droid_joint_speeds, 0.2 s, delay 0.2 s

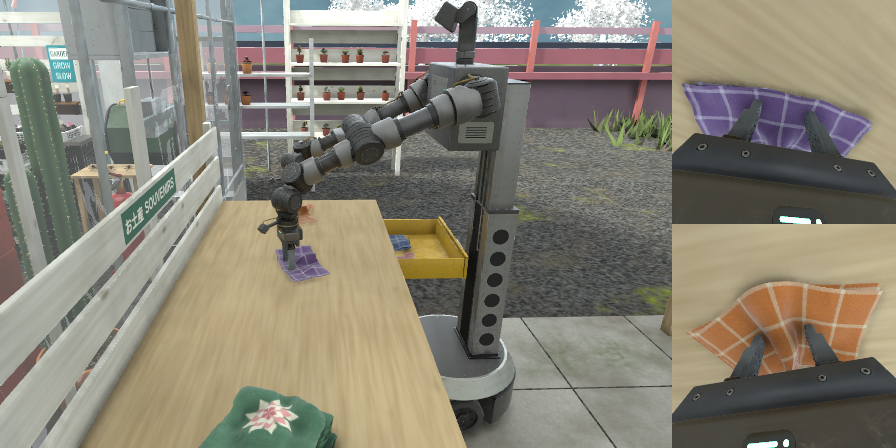R joints 57 -2 -18 18 -43 -69 -133, 662 -162 817, -1 0 -100, 8 -100 0, 57. L joints 73 7 -146 21 -42 41 -32, 667 324 814, 0 1 -100, 28 -96 0, 60. Torso joints 838. Base. Camera 589 1742 1486, -5 -93 -36, -100 5 0

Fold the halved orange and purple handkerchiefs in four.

[0.00, 0.00, 0.00, -0.01, 0.01, 0.00, -0.01, 0.48, 0.00, 0.01, 0.04, 0.02, -0.01, -0.03, -0.02, 0.53, 0.000, 0.000, 0.000, 0.00]
